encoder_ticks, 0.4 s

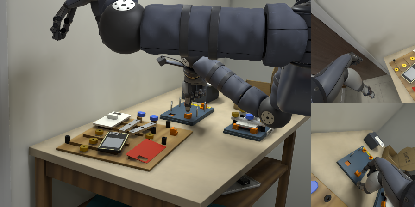R joints 12 15 19 100 -23 -98 56, 450 -509 66, -2 0 -100, 12 -99 0, 18, tips 15 24 124, 15 70 126, 6 44 75, -10 40 66, -22 39 59. L joints 86 13 -67 86 49 -97 62, 611 -3 357, 0 0 -100, -100 0 0, 96, tips 15 12 123, 21 -106 124, 4 -106 125, -13 -107 122, -28 -104 102. Torso joints 751. Base. Camera 72 1142 578, 28 -92 -29, -95 -30 6
2180,2224,2262,3183,1790,932,2680,18,15,24,124,15,70,126,6,44,75,-10,40,66,-22,39,59,3031,2190,1288,3024,2610,944,2757,96,15,12,123,21,-106,124,4,-106,125,-13,-107,122,-28,-104,102,751,0,0,2048

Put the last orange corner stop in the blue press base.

2121,2232,2243,3273,1882,973,2562,18,15,23,124,15,70,126,7,43,74,-10,40,66,-21,39,59,3031,2190,1288,3024,2610,944,2758,96,15,12,123,21,-106,124,4,-106,125,-13,-107,122,-28,-104,102,751,0,0,2048
